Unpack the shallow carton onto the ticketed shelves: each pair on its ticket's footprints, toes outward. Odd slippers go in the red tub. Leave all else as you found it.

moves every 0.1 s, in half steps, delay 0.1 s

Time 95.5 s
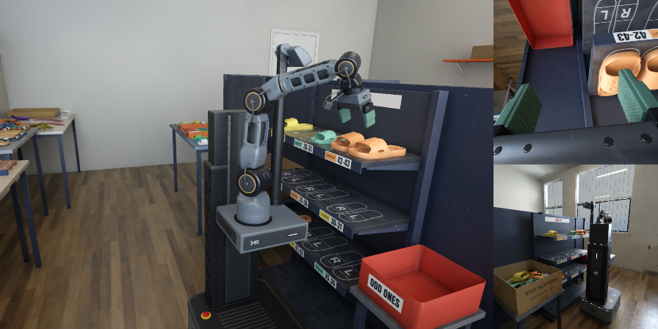C516 R596535521532593519450499587094e512520553

B455499521
B446499526
B440498527
B438499527
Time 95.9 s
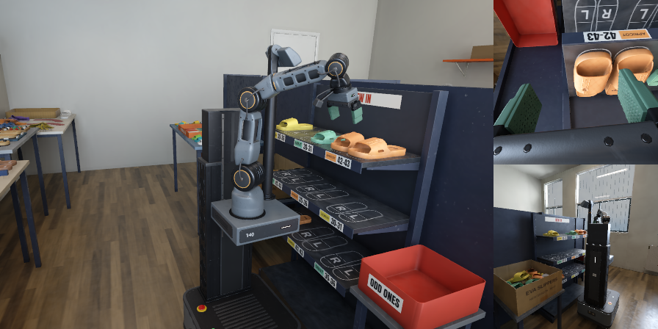C516 R590535544531593521445499584094e505520570

B439499527
B444499526
B451499524
B461499518
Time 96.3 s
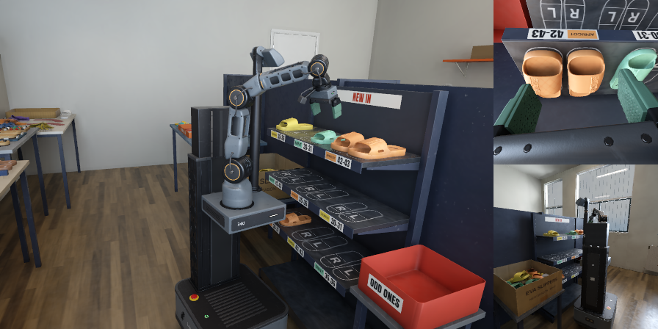C516 R580535574530593524439499579094e493520593

B474500511
B488500505
hold
hold
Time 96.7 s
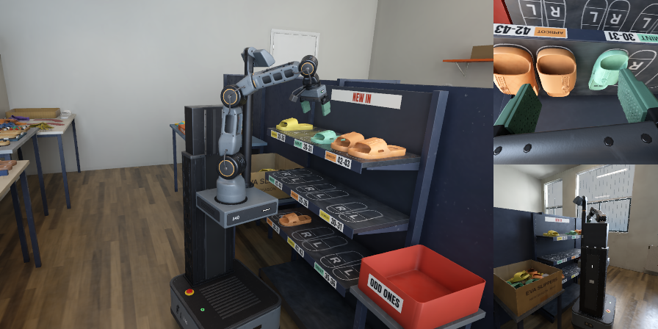C516 R574534588529593524436500577094e487520604

hold
hold
B499500500
B496500502
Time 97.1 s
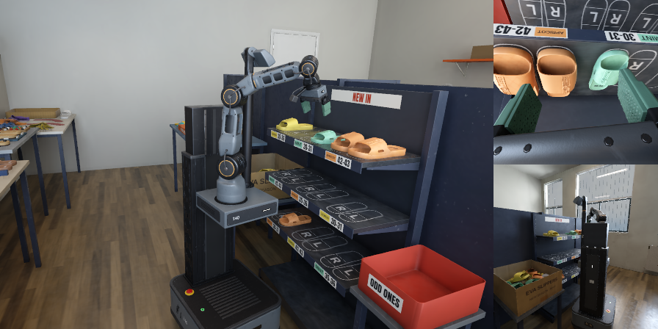C516 R575535588529593525436499577094e487520603

B491500504
B485500507
B480500510
B475500512
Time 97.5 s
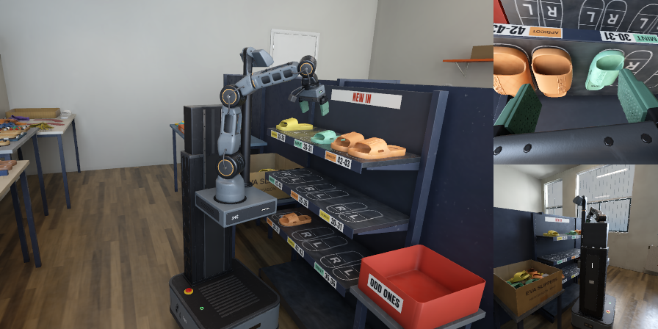C516 R573535592528593525435499576094e485520607

B470500514
B464499516
B460499519
B455499519
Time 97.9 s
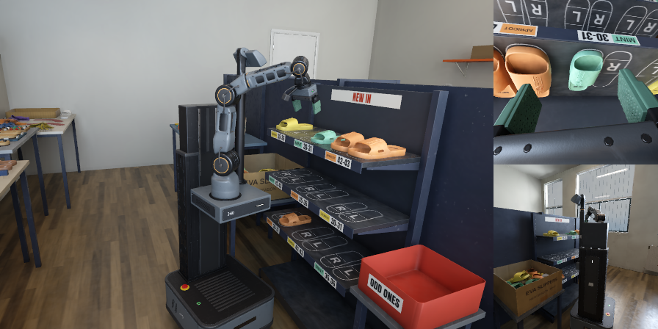C516 R567535606527593526432499573094e478520617

B451499520
R499500502 B447499523
B443499525
B440498527
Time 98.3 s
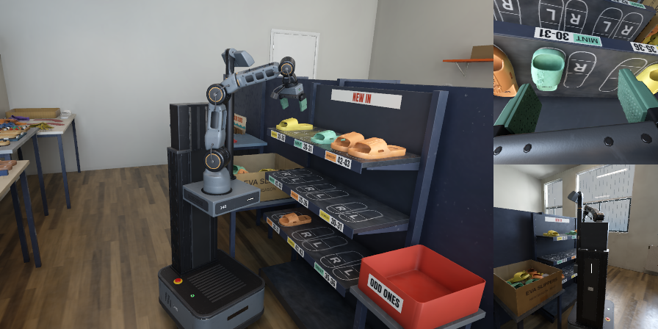C516 R555535629525593528427499569094e466520634

B437498529
B434498529
B431498528
B430498531
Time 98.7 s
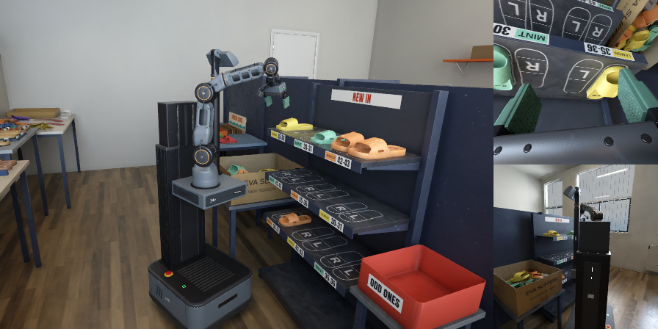C516 R537535657523593530422499562094e448520655

B428498531
B427498532
B426498533
B425498533
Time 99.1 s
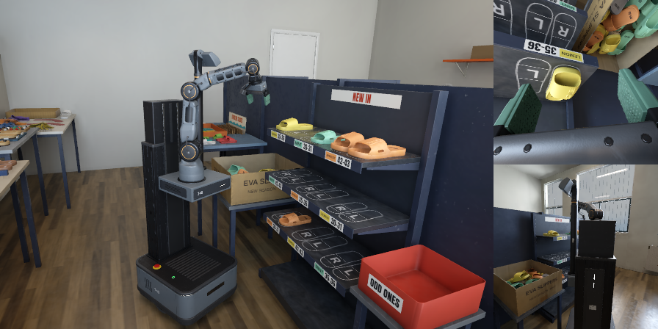C516 R514535688520593532416499555094e426520677

B425498533
B425497533
B426497533
B428498531
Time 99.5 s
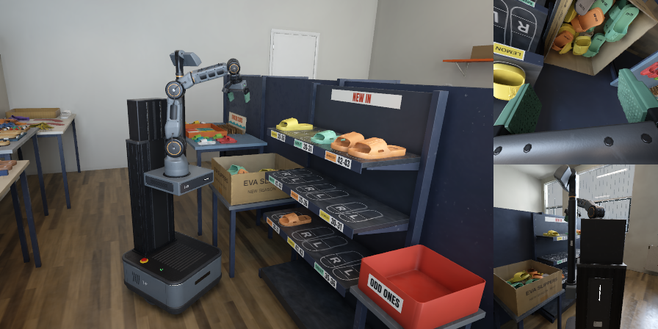C516 R487535717517593534411499546094e400520697

B430498529
B431498530
B433498530
B436498528
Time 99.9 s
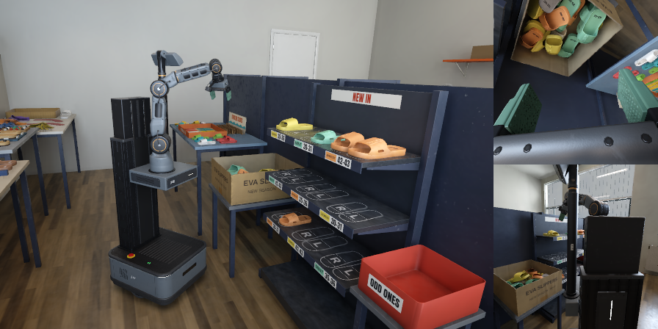C516 R459535742513593535407499537094e374520714

B439498527
B442498525
B446498523
B450499521
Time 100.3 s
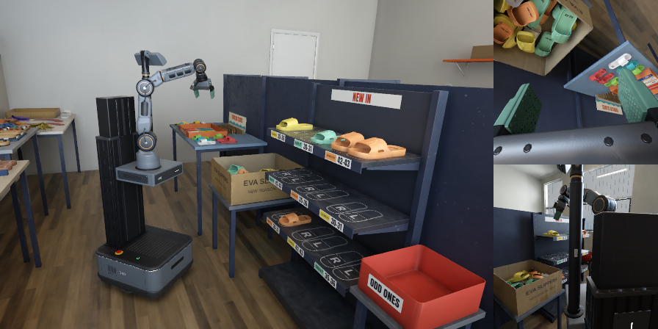C516 R432535762510593536404499529094e350520727

B454499518
B458499518
B463499517
B468499513
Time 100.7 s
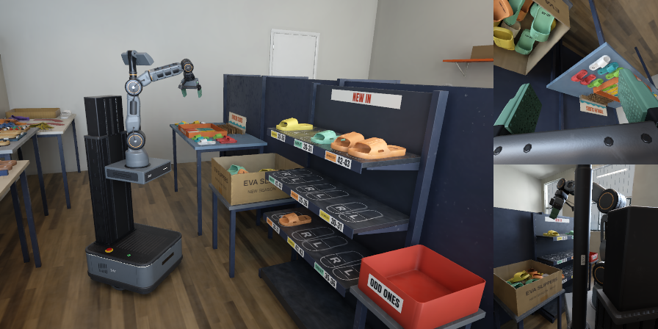C516 R411535775508593537403499523094e331520735

B473499510
B479499508
B484499507
B489499505
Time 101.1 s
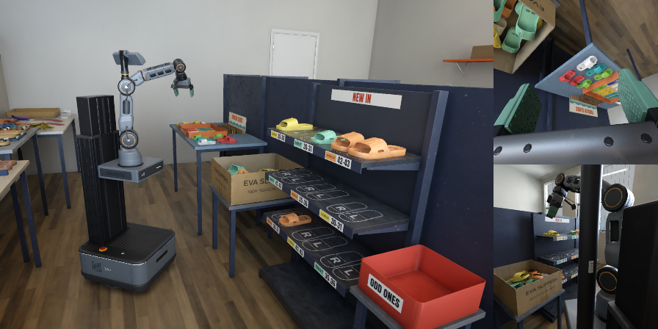C516 R398535782507593537402499520094e320520739

B494499503
B501500504
B511500512
B521500524
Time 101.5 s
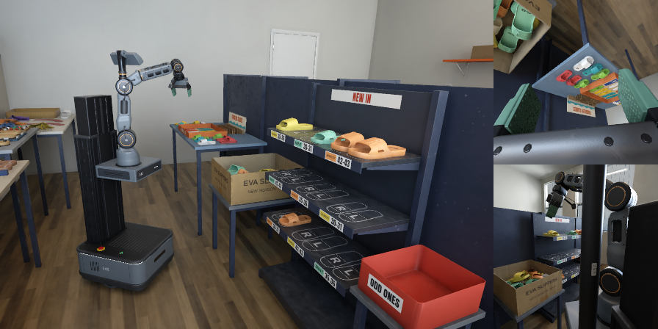C516 R395535783507593537402499519094e317520740

B531501538
B540502550
B549503556
R503500501 B556503561
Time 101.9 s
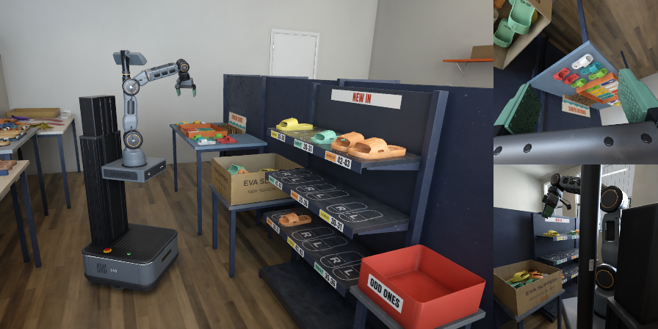C516 R403535788503593538401500510094e330520739

B561504566
B565505570
B568505572
B569505571
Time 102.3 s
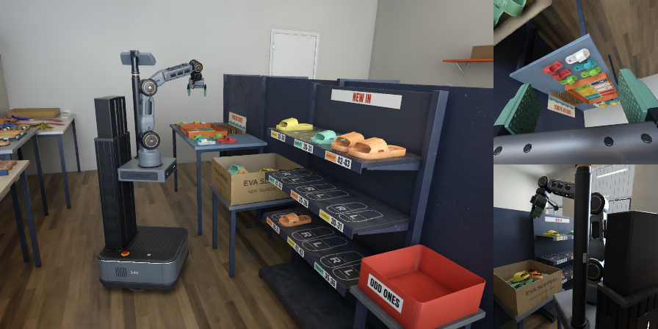C516 R418535802496593538400499492094e355520739

B568505570
R498500500 B565505567
B561505561
B555504554
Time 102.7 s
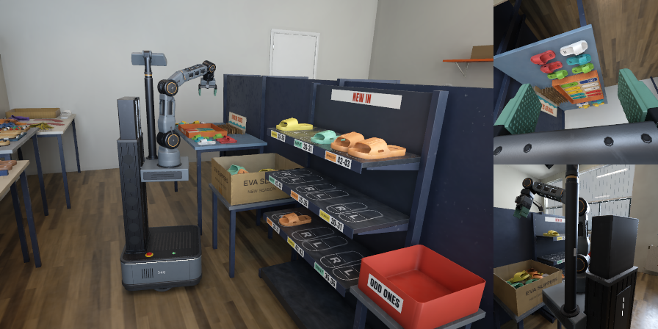C516 R432535820488593536404499471094e384520745

B548503545
B539503537
B530502529
B520502518
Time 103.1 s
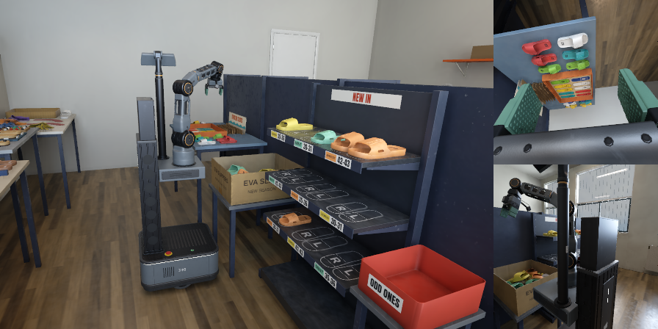C516 R440535834483593534410499457094e404520753

R501500498 B510501507
hold
hold
hold
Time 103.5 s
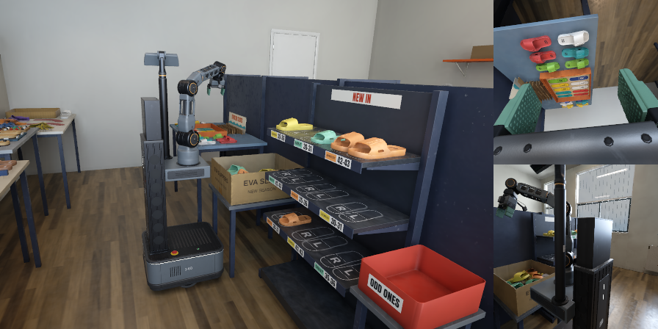C516 R443535838482593533411499454094e409520756

hold
B500500500 E497500
E484500
E461500
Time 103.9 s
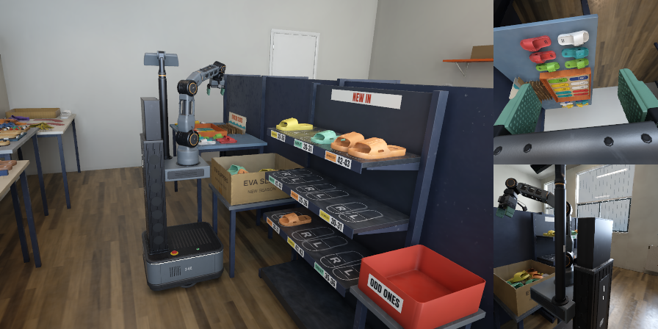C516 R442535838482593533411499454094e408520756

E433500
E404500
E379500
E358500
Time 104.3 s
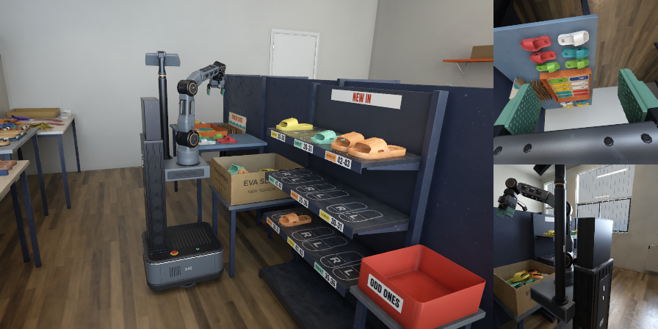C516 R443535838482593533411499454094e408520756

E342500
E333500
E331500
E335500
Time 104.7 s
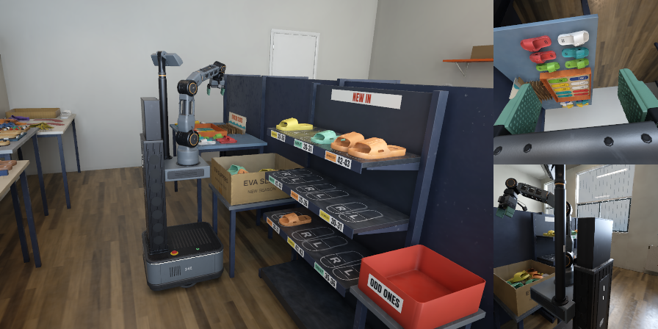C516 R443535838482593533411499454094e408520756

E346500
E364500
E387500
E414500
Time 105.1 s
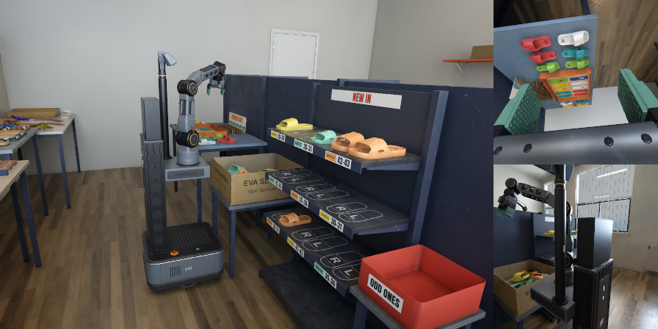C516 R443535838482593533411499454094e408520756

E445500
hold
hold
hold
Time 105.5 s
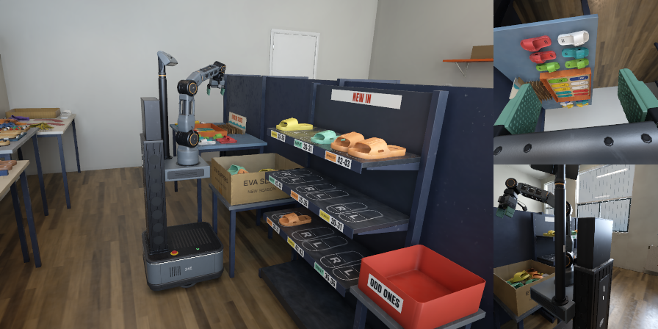C516 R443535838482593533411499454094e408520756

hold
hold
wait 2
R500504500
R500518500e500518500
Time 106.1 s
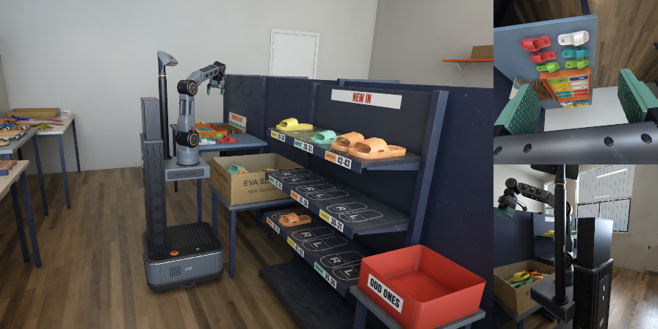C516 R443535838482593533411499454094e408520756

R500534500e500536500
R500548500e500544498
R500550500e498542498
R500548500e498542498
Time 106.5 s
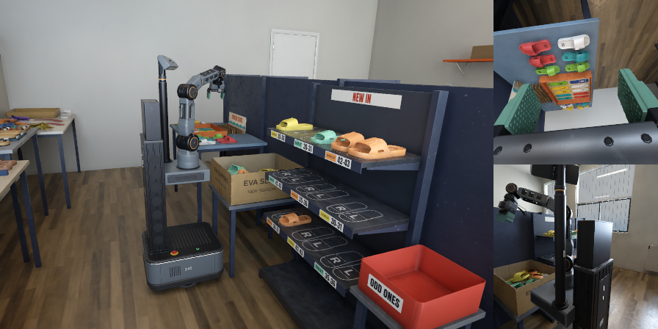C516 R442543838482593533411499454094e408526755

R500544500e500542500
R500538500e500542502
R500526498e504542504
hold
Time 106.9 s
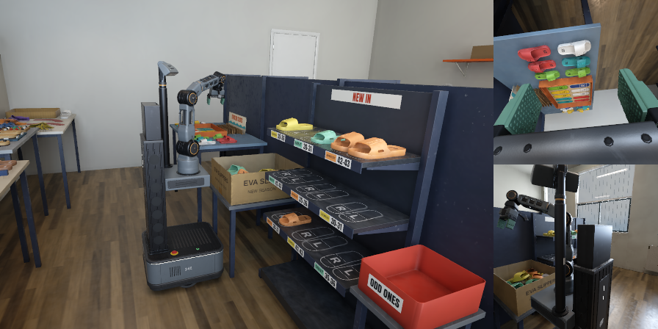C516 R442552838482593533411499454094e408535755

hold
hold
hold
hold
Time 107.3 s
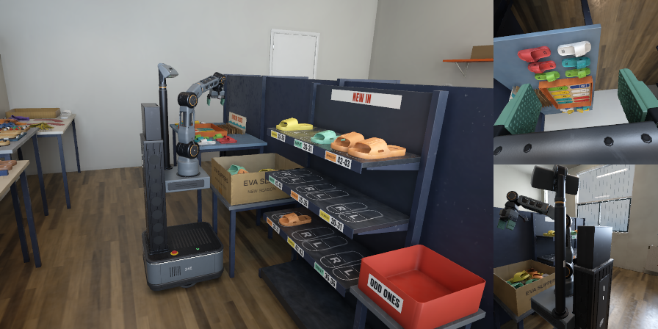C516 R442553838482593533411499454094e408538756

R520520503498498502500
R542542505498494506500
R562560504498492510500
R572570500496490512500
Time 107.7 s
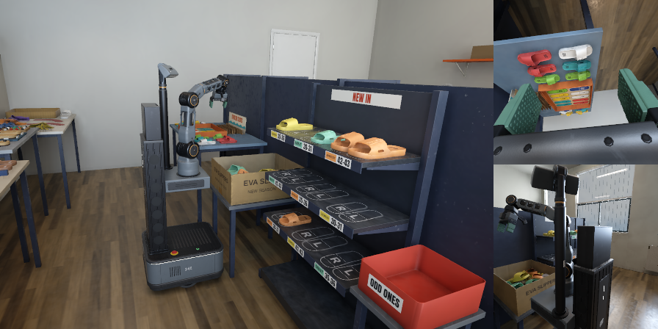C516 R448559838478592532413496451094e410538758

R582582495496492514500
R588590489497492518500
R587590479499494520500
R587590475501494520500
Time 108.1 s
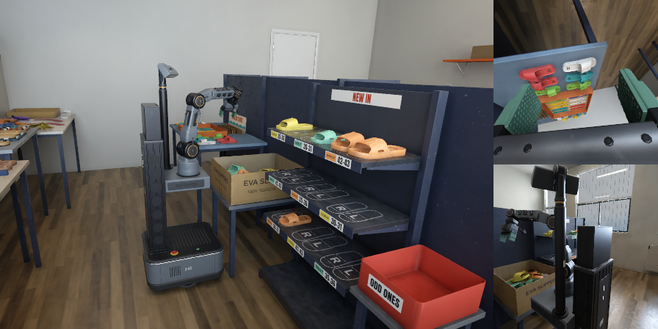C516 R466576836465589528417484446094e419540765

R585590473503496520500
R581590471503496520500
R577592469505496520500
R573596468509496518500
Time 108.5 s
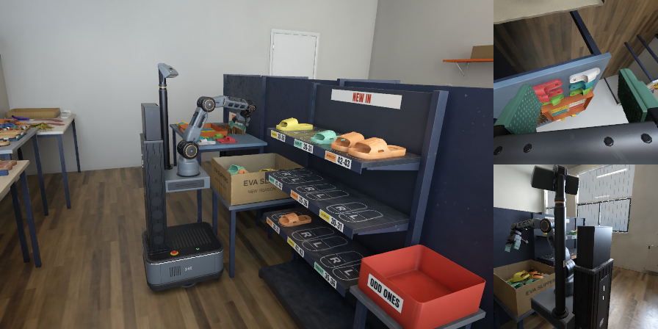C516 R484596830450582529423473443094e435546772

R567602470511496516500
R559606472508496514500
R547614476508498512500
R535620483508498510500
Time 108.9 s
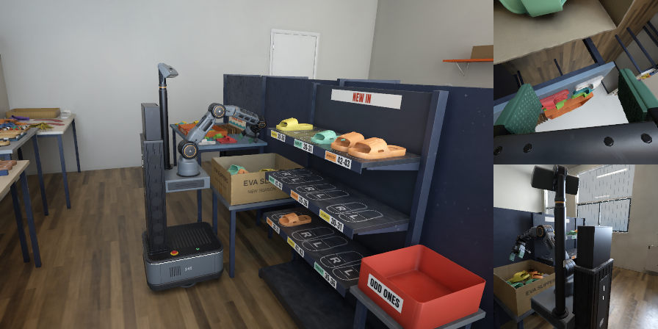C516 R498618824440573532428468438094e452556775

R520624487506498506500
R510626492504500502500
R500616496
R492600500500500500500
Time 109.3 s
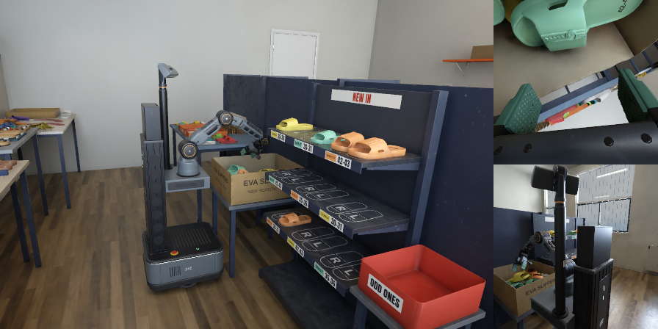C516 R502645822437569535430468436094e464568776

R482574507
R476550511
R484526507
hold
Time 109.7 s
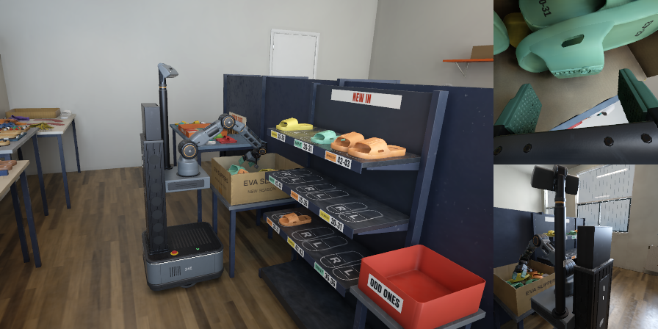C516 R498660823436569535430468436094e468574779

hold
R500498500
R496500502
R484512509
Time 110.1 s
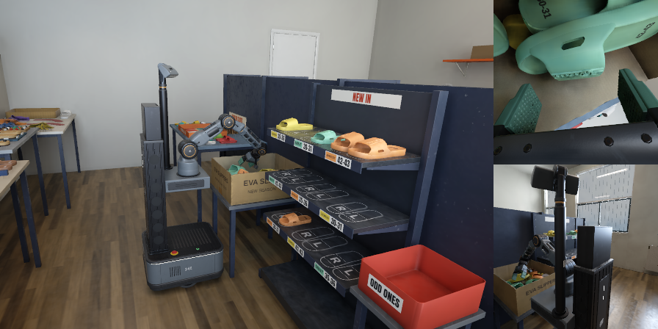C516 R498660823437569535430468437094e468574779

R472522515500502502500
R469526517
R472524515502500500500
R478522513
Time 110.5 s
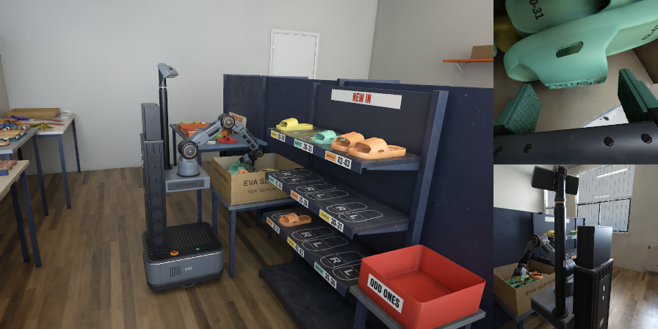C516 R492665826436568536429467437094e467574781

R482518511
R490510506
R496504502
hold
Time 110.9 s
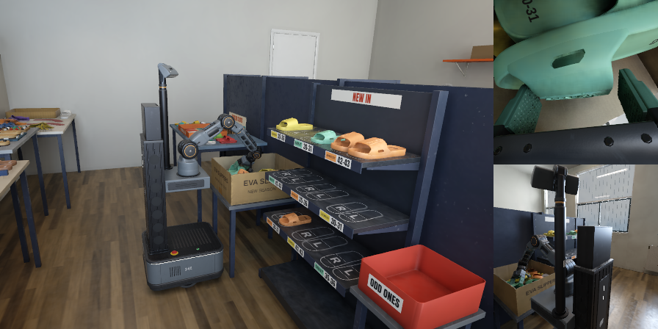C516 R489668828437568536429468437094e467575783

R500500500500500500460
R500500498500500500460
R502500498500500500460
R502500500
R500500500500500500460
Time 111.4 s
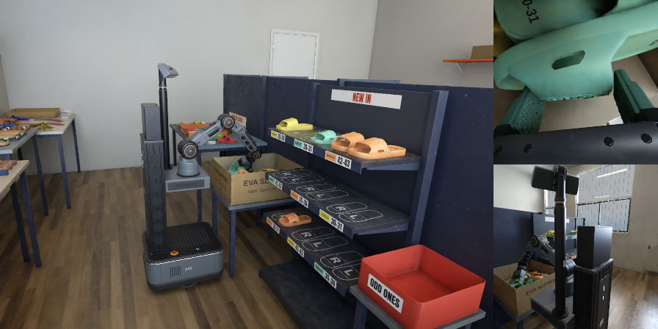C516 R489668828437568536429468437080e467575783

R498500500500500500490
R500486500500500500490
R504462500500500500490
R506440498
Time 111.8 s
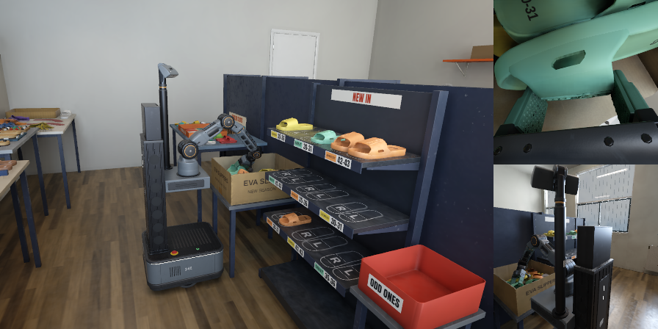C516 R489666828437569536429468437078e466574783

R506428496
R504440496
R502470498
hold
